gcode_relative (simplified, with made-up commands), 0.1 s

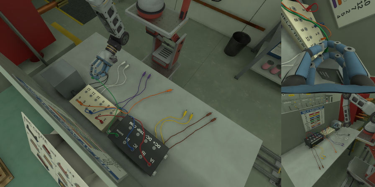R 680 41 188, 92 7 -39, 39 -38 84, 0, tips 18 -6 148, 18 4 144, -18 7 143, -18 -2 143. Base. Camera 862 500 830, -36 -28 -89, -64 77 1

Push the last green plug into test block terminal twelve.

G91 G1 X3.4 Y-3.2 Z-0.7 A3.0 B-1.2 C-1.6 S0.0
